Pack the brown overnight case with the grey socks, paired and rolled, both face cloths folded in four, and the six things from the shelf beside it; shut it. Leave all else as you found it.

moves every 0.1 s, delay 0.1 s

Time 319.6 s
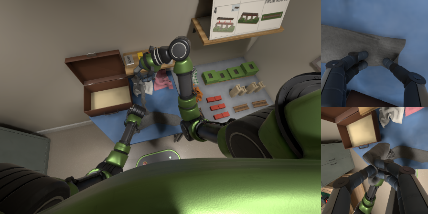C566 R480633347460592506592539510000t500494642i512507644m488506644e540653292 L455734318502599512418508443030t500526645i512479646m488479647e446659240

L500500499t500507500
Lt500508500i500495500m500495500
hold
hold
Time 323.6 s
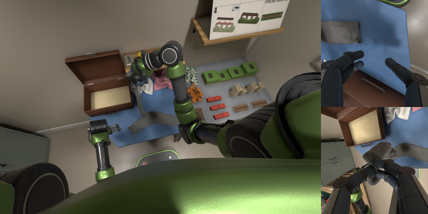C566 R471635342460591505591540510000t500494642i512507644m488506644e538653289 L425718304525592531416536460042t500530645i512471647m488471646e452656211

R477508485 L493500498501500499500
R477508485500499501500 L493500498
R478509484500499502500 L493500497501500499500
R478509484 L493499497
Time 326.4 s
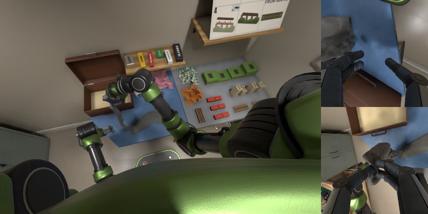C566 R443651324456590502589543515000t500494642i512507644m488506644e536656277 L416718302529589534417541462042t500530645i512471647m488471646e456656214

R512512502
R515515503
R519519503
R520520503
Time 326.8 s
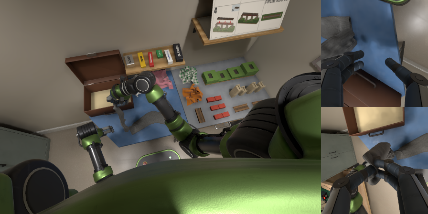C566 R447656325456590502589543516000t500494642i512507644m488506644e539657275 L416718302529589534417541462042t500530645i512471647m488471646e456656214

R522522503
R522521504501501500500
R522522504
R522521504
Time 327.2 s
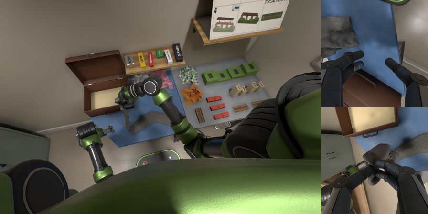C566 R454663326456590502589543515000t500494642i512507644m488506644e544658270 L416718302529589534417541462042t500530645i512471647m488471646e456656214

R522521504500501500500
R523521504500502500500
R523521504
R523521503
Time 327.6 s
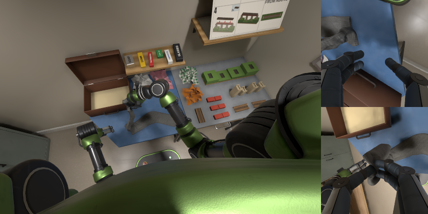C566 R461671328456590503589543514000t500494642i512507644m488506644e549659265 L416718302529589534417541462042t500530645i512471647m488471646e456656215

R522520503500501500500
R522520503500501499500
R523520503500502499500
R523521503
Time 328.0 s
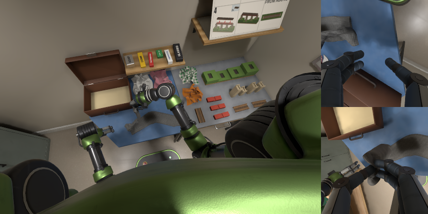C566 R469678330457590503590543513000t500494642i512507644m488506644e552659261 L415718302529589534417541462042t500530645i512471647m488471646e456656215

R523521503
R523521503500501500500
R523520503
R522520503500502500500
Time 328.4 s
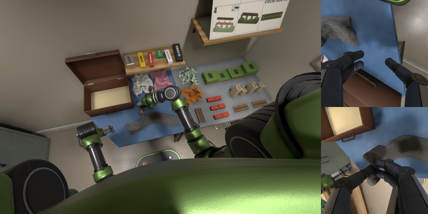C566 R476685331457590504590542511000t500494642i512507644m488506644e555659256 L415718302529589534417541462042t500530645i512471647m488471646e456656215

R522520503
R522520503500502499500
R523520502500502499500
R522520502500503498500
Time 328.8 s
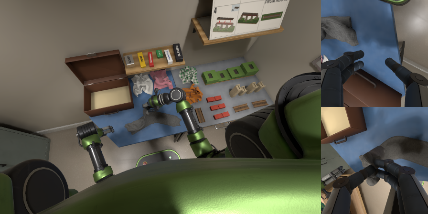C566 R484692333457590505590542510000t500494642i512507644m488506644e556658253 L415718302529589534417541462042t500530645i512471647m488471646e456656215

R522520501500504498500
R522521500500505498500
R523521498500506498500
R523520498500506498500
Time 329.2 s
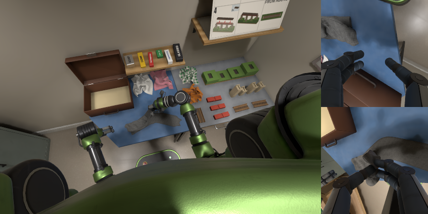C566 R491699333459591506591540505000t500494642i512507644m488506644e556658249 L415718302529589534417541462042t500530645i512471647m488471646e456656215

R523520496499506497500
R523520496499505497500
R523520496499505497500
R523520495500505497500t500519489
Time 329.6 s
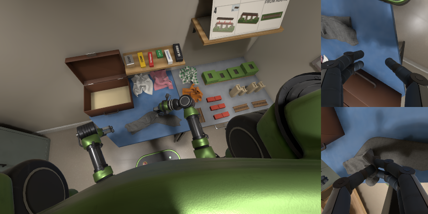C566 R500701332462592508593538498000t500494642i512507644m488506644e557652243 L416712302529589534417541462042t500530645i512471647m488471646e457650214

R523520495500506498500
R523520495500506498500
R523520495499506497500
R523519495499505497500
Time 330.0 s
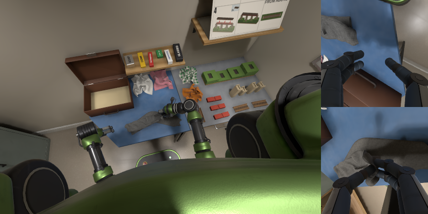C566 R507714331465593510593536492000t500494642i512507644m488506644e555656240 L415718302529589534417541462042t500530645i512471647m488471646e456656215

R523520495499505496500
R523520495498505496500
R523519495498505495500
R523519495497505494500
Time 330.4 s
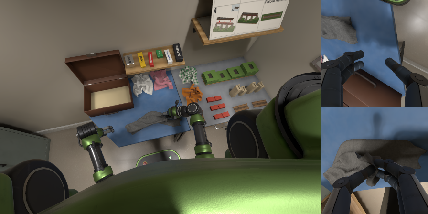C566 R516715329470595511594531486000t500494642i512507644m488506644e554650236 L416712302529589534417541462042t500530645i512471647m488471646e457650214

R522518495497504494500
R520516495498504495500
R517513496498503496500
R513510496499503497500
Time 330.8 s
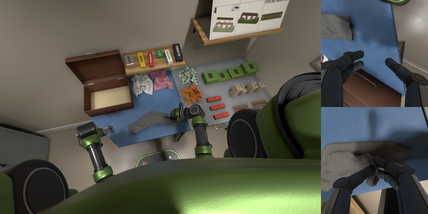C566 R524721327476597509595525480000t500494642i512507644m488506644e553650236 L416712302529589534417541462042t500530645i512471647m488471646e457650214

R508506498
R504503498
hold
hold
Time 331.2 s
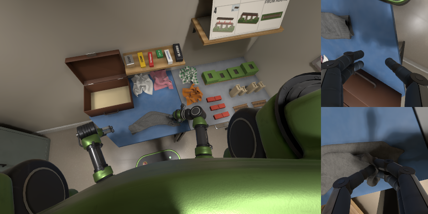C566 R526723327478597509595523478000t500494642i512507644m488506644e552650235 L416712302529589534417541462042t500530645i512471647m488471646e457650214

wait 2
R500502500499500498500
R500503501499500496500
R500505501498500494500
R500505501499500494500
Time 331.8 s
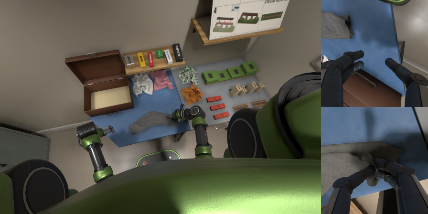C566 R526724327481598508595520478000t500494642i512507644m488506644e552650236 L416712302529589534417541462042t500530645i512471647m488471646e457650214

R500506501498500494500
R500506501499500494500
R500505501499500494500
R500505501499500495500
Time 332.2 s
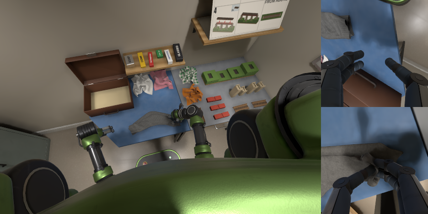C566 R527726328488599506597513478000t500494642i512507644m488506644e554650237 L416712302529589534417541462042t500530645i512471647m488471646e457650214

R500503500499500496500
hold
hold
hold
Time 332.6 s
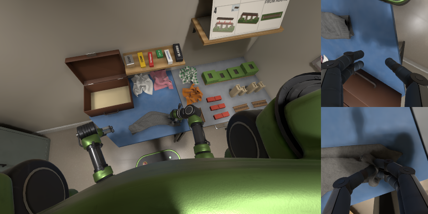C566 R527727328493600505597508478000t500494642i512507644m488506644e555651238 L416712302529589534417541462042t500530645i512471647m488471646e457650214

R501500499t500517490i500485493m500486493
R502500499t500515492i500487494m500488494
R503500499t500510496i500491497m500492497
R503500499t500498501i500501500m500502501
R503500499t500490503i500507501m500508502
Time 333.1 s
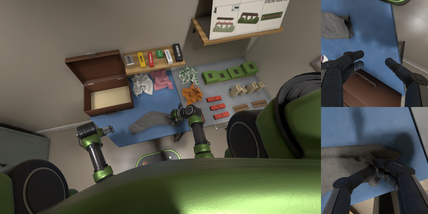C566 R527727328493600505597508478000t500494642i512508645m488507644e554651238 L416712302529589534417541462042t500530645i512471647m488471646e457650214

Rt500489503i500508501m500509502
R502500499t500486503i500511502m500512502
R503500498t500493501i500506501m500507501
R503500498500501500500t500495500i500506500m500506500
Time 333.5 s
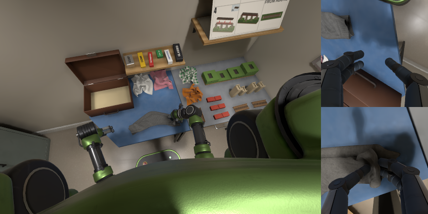C566 R528728327493600505597508478018t500482645i512517646m488517647e554651238 L416712302529589534417541462042t500530645i512471647m488471646e457650214

R503499499t500497500i500504500m500504500
R502499499t500496500i500504500m500504500
R502500499t500496500i500504500m500504500
R503500499t500495500i500504500m500504500
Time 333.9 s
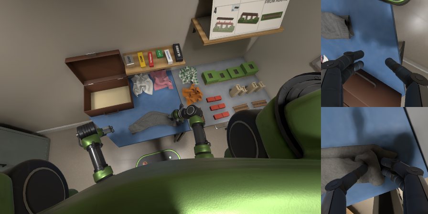C566 R529727327493600505597508477027t500477645i512521646m488522647e554650237 L416712302529589534417541462042t500530645i512471647m488471646e457650214

R503500499i500504500m500504500
Rt500496500i500505500m500505500
R502500499t500497500
R502499499m500502500
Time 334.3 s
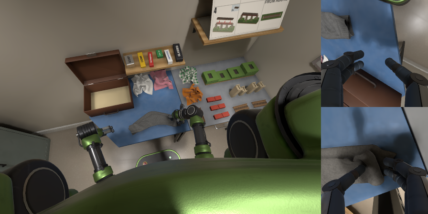C566 R530728327493600505597508477037t500472645i512526646m488527647e554650237 L416712302529589534417541462042t500530645i512471647m488471646e457650214

hold
hold
R500500499
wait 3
R503496499501500502500
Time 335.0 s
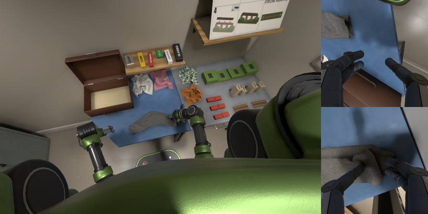C566 R530728327493600505597508477040t500471645i512528646m488528647e553650237 L416712302529589534417541462042t500530645i512471647m488471646e457650214

R507493498501500504500t500499500i500501500m500501500
R512488497502500506500
R515485497502499508500m500502500
R518482497503499510500t500499500i500501500m500501500
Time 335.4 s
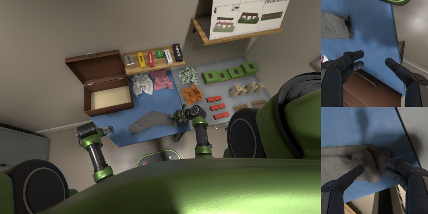C566 R532725326488599506596513477041t500470645i512529646m488528647e552650236 L416712302529589534417541462042t500530645i512471647m488471646e457650214

R520481496503499512500t500498500i500501500m500501500
R521482495503500512500m500501500
R520483495503500512500i500501500
R516486496503500510500i500501500m500501500
